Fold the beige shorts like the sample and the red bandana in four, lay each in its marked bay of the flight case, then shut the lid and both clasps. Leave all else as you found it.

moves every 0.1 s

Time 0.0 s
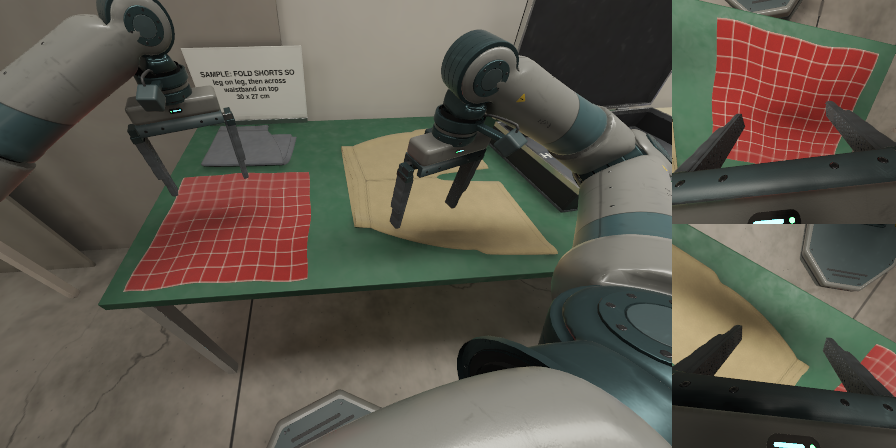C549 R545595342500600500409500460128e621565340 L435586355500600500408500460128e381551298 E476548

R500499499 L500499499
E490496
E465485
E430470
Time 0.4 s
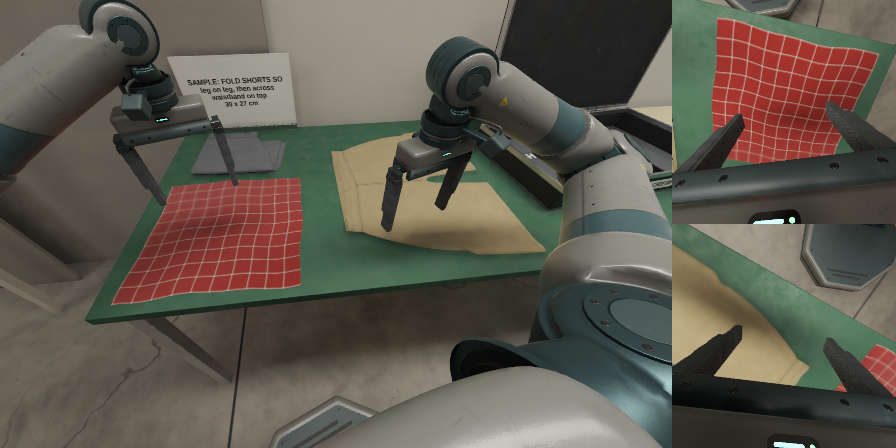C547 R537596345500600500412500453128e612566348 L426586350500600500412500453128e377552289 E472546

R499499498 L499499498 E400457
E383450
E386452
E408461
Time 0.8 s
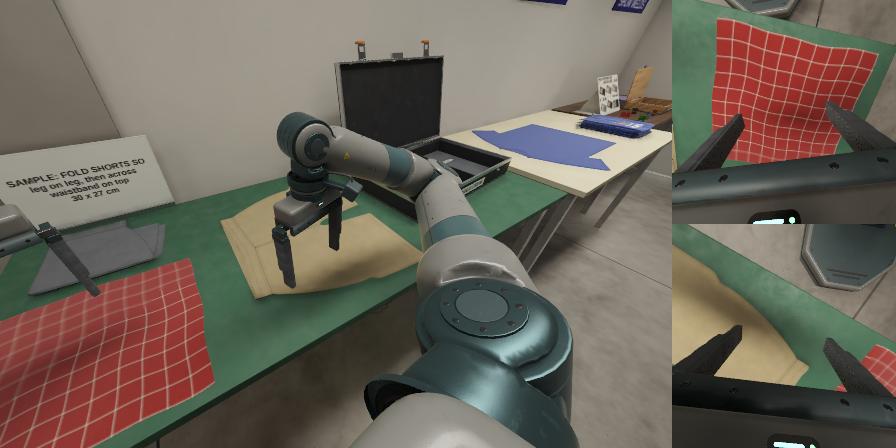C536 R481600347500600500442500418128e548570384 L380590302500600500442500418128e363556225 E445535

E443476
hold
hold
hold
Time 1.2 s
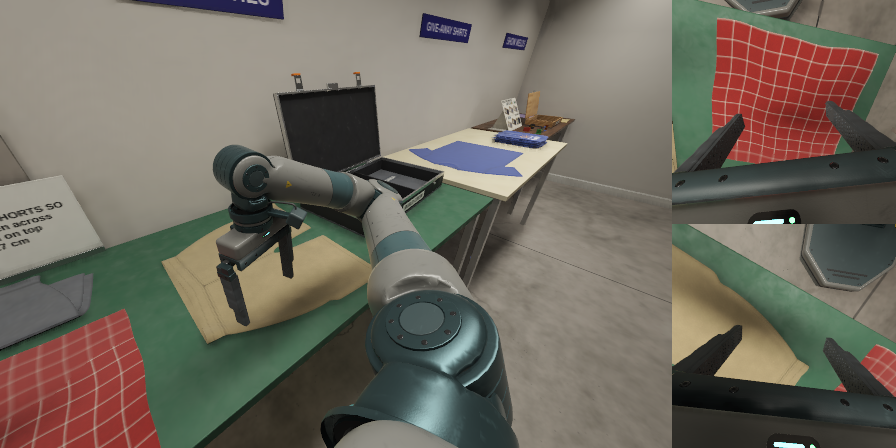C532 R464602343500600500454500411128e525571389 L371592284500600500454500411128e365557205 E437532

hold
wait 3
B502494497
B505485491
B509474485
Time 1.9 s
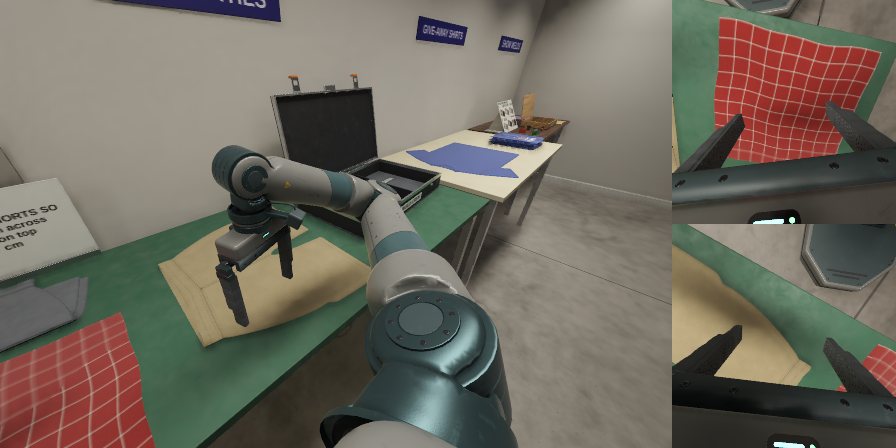C532 R464601343500600500454500411128e525571390 L371592284500600500454500411128e366557207 E437531

B513465480
B516456475
B518449470
B519442467
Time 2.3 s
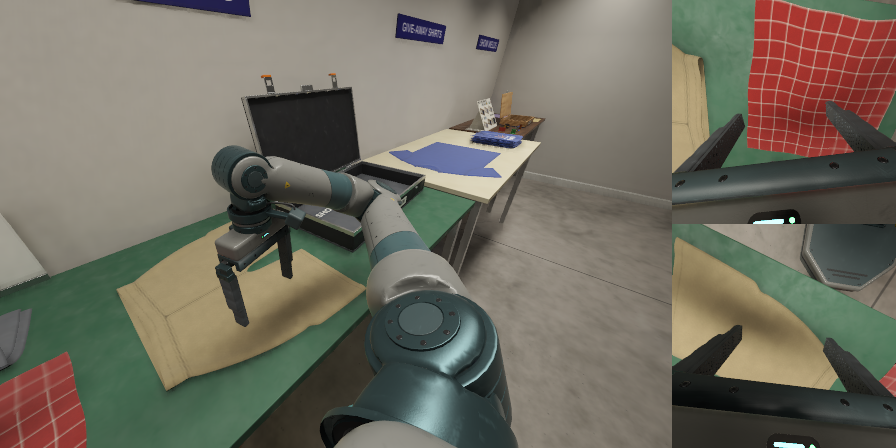C532 R464602343500600500454500411128e525571389 L371592284500600500454500411128e366557206 E437531

B520438465
B521435463
B522434462
B522435462
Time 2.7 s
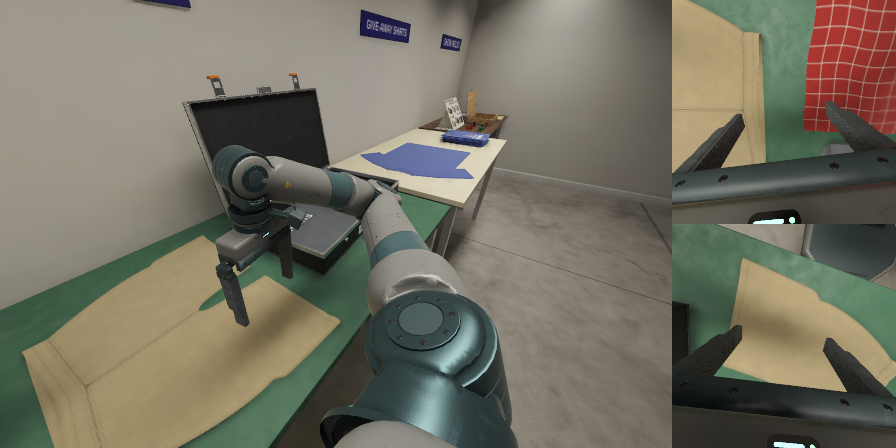C532 R464602343500600500454500411128e525571389 L371592284500600500454500411128e365557205 E437531

B521438464
B520441466
B518447469
B515454473
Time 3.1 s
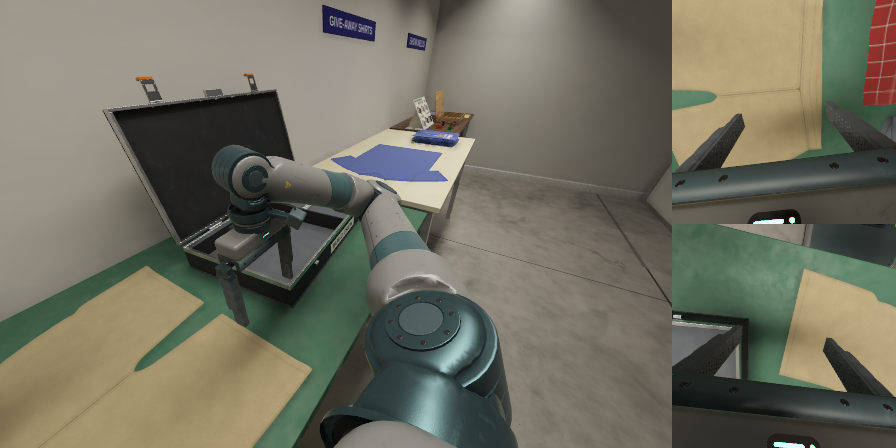C532 R464602342500600500454500411128e525571388 L371592283500600499454500411128e365557204 E437531

B513463478
B510471483
B507482489
B503492495
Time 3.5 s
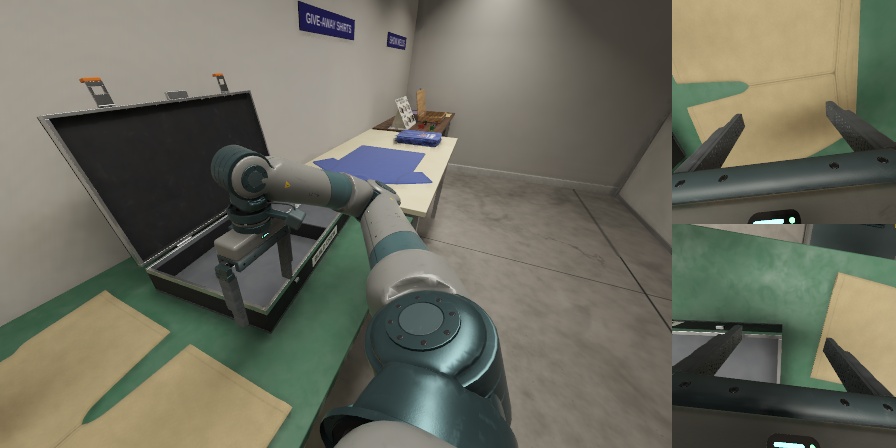C533 R464602342500600500454500411128e524571388 L371592283500600499454500411128e365557205 E437531

hold
hold
hold
hold
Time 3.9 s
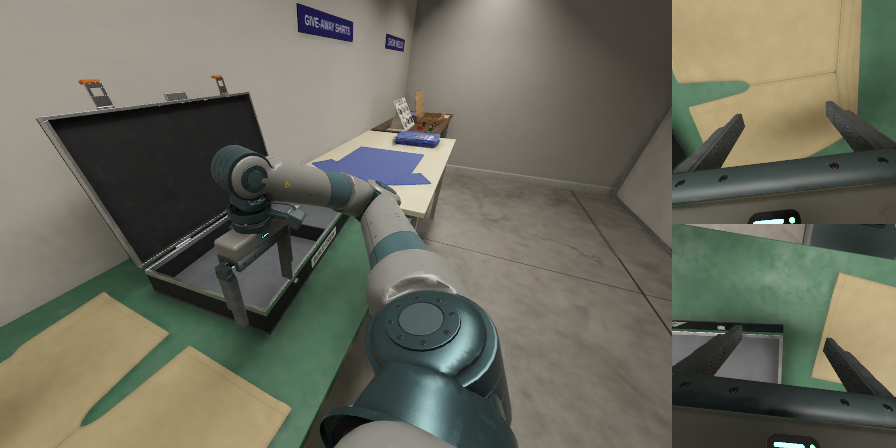C532 R464601343500600500455500411128e525571389 L371592283500600500454500411128e365557206 E437531

hold
hold
hold
E501500
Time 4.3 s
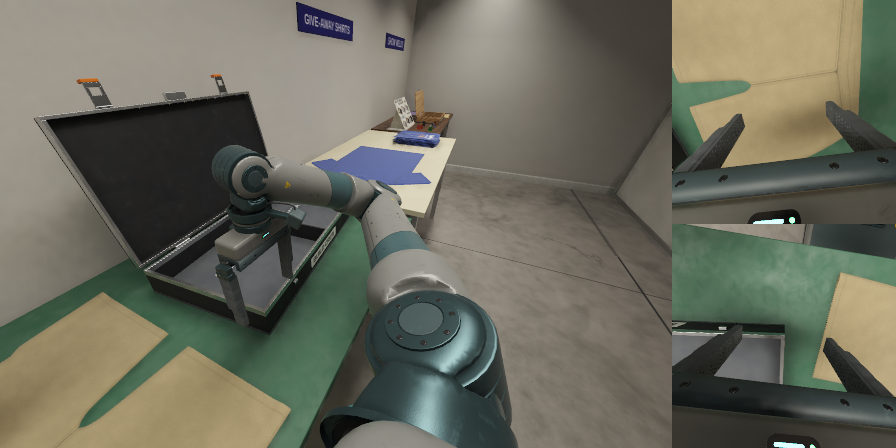C532 R464602343500600500454500411128e525571389 L371592283500600500454500411128e365557205 E437531

E515504
E543510
E577518
E608525
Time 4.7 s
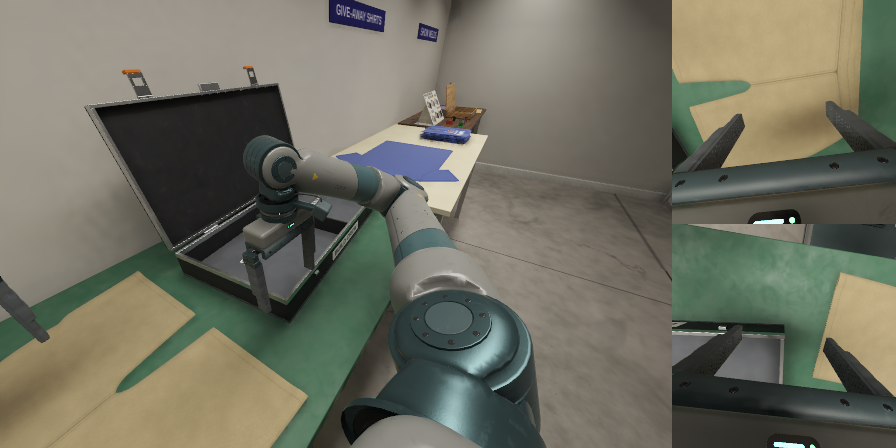C534 R481601347500600500442500418128e547570384 L380591301500600500442500418128e363556224 E445533

E627530
E630531
E617528
R500499499 E588521
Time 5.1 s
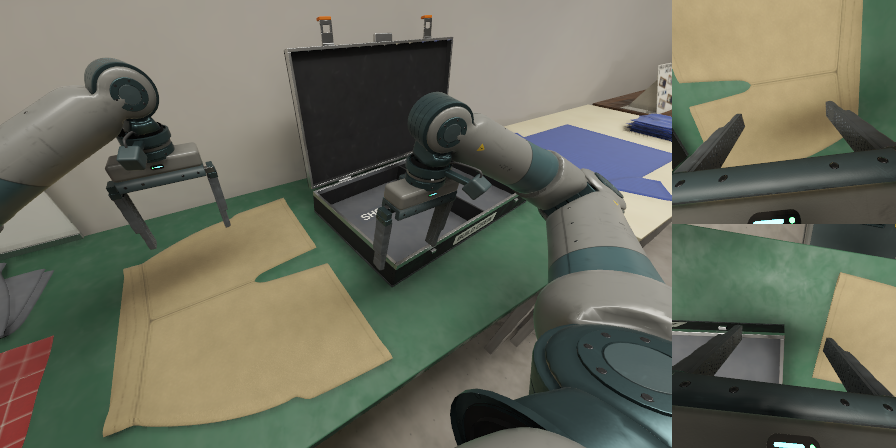C541 R543598341500600500409500458128e619568340 L433588352500600500409500458128e380554295 E475541

hold
hold
hold
hold
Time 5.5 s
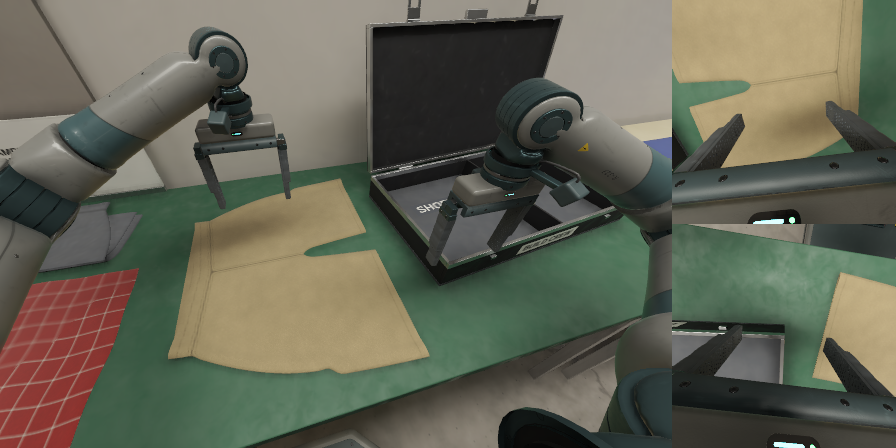C544 R562597332500600500403500475128e637567317 L456587363500600500403500475128e394553315 E485543

hold
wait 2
R497499500 L498499499
R494499503501500500496e496497505 L496499500500500500496e497494499
R488499507e494495509 L492499501e494490496
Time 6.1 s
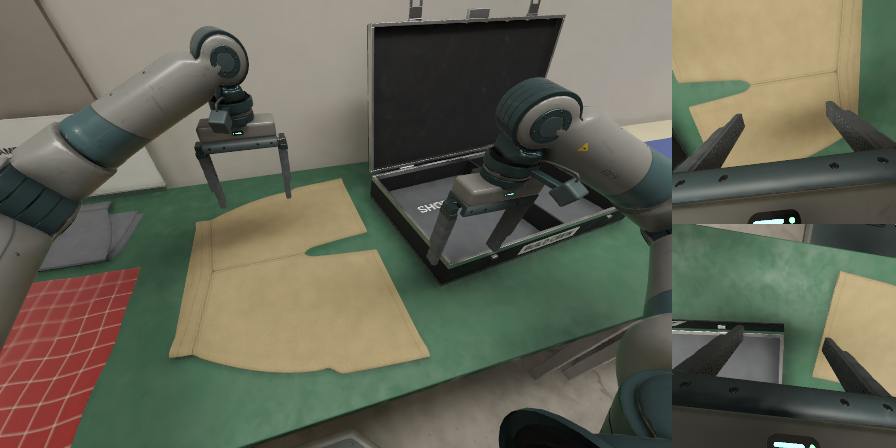C544 R562597332500600500403500475124e636567317 L456587363500600500403500475128e393553315 E486543

R482499512502500500496e489490514 L487500503500500500492e491487495
R475499518502500501500e484487519 L482500504e486485493
R469499524503500501494e479484523 L478501506500500500486e485483491
R463499531503500501500e475479526 L473502507e483481489
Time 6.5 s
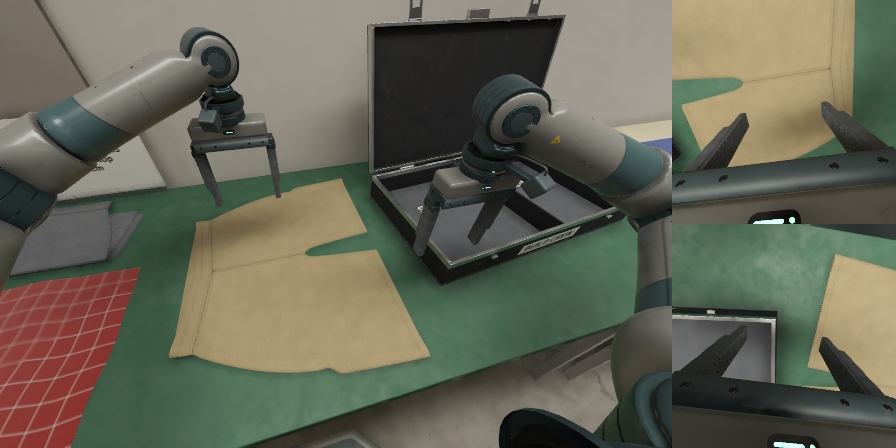C544 R554598339499600502403500475114e632563323 L450588365500600499403499475114e390548313 E486543

R458499536504500501494e471474528 L470502509501500500493e482481488
R455499540505500501500e469471529 L468504510e483481488
R454499543505500501494e466476530 L467505511501500500494e484483488
R455500544506500502500e465477526 L468507511e486492490
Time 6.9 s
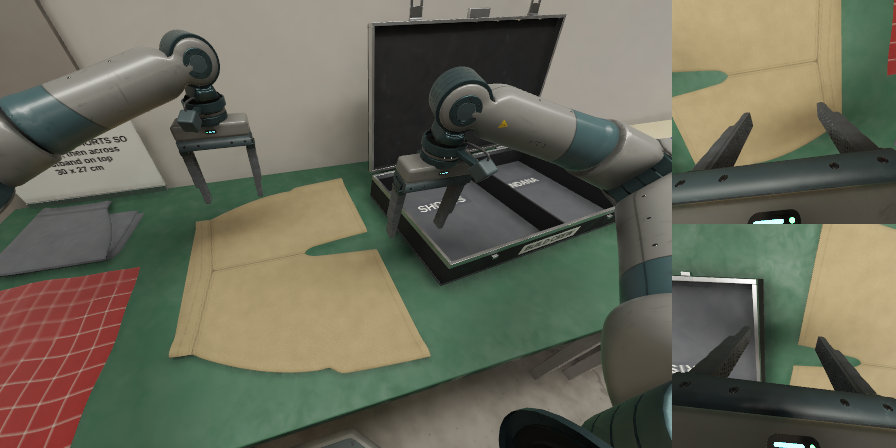C544 R540597352499600506403500475102e623554332 L441589368500600500403500475101e384541309 E486543

R456500546506500502493e464484526 L469507511500500499494e489498493
R458500548506500502500e464492524 L470508511
R460501549505500502494e460498524 L470509511500500500494
R462502550505500501500e462501522 L472511511
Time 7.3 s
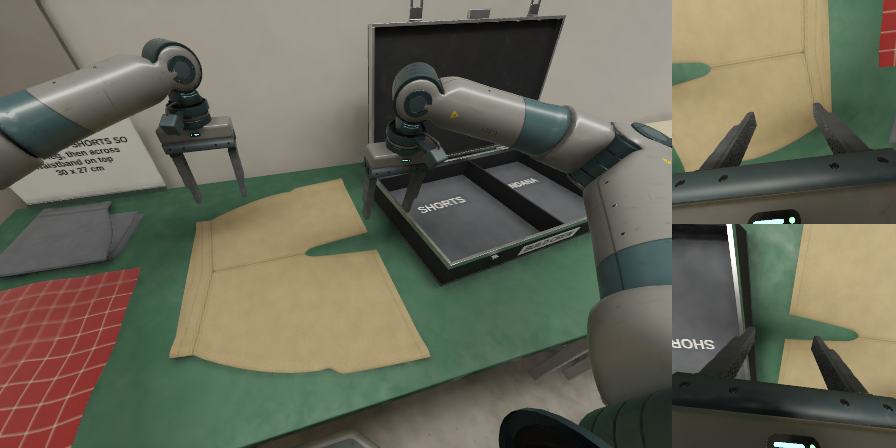C544 R528598367497599511403500475089e611551340 L431593372500600500403500475089e380541306 E486543

R464502550505500501494 L473512511500500500494
R467502552506500501500 L475512511
R469502553506500502494 L476512511501500500494
R472502554506500502500 L477512511
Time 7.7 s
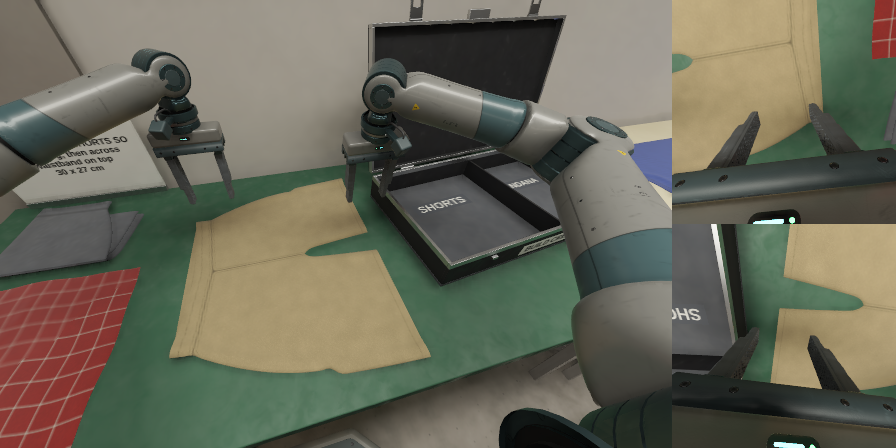C544 R517599383496599515403500475077e600551346 L423597376500600499403500475077e379544305 E486543

R474504555505500502495 L478513512501500501495
R476508556505500501500 L479516512
R477512557505500501495 L480519512500500500494
R478518558505500501500 L481523511
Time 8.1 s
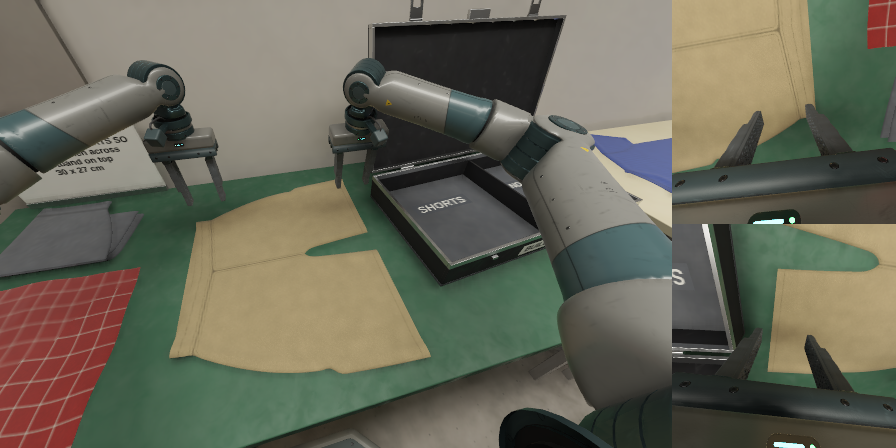C544 R510602401495598520403500476067e589552350 L417602380500600500403500476066e378547305 E486543

R478522559505500501495 L482525511500500500495
R479526559 L483527511
R481529558504500501496 L484528511501500501496
R483529554504500501500 L486527510
